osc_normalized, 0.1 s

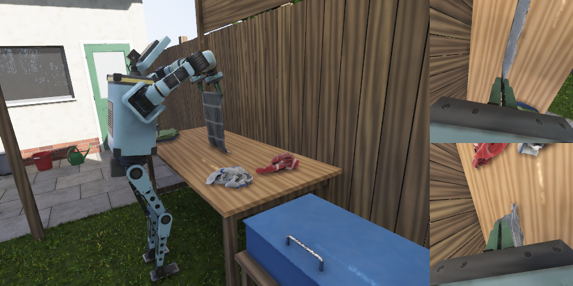R 520 -156 642, 27 -18 -95, -96 1 -28, 4. L 519 108 643, 27 0 -96, -96 1 -27, 4. Base. Camera -303 -1576 776, 45 85 -28, 87 -49 -6

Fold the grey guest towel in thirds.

[-0.050, -0.003, -0.030, -0.004, 0.018, 0.000, 0.93, -0.052, 0.002, -0.029, 0.004, 0.018, -0.001, 0.93, 0.000, 0.000, 0.000]
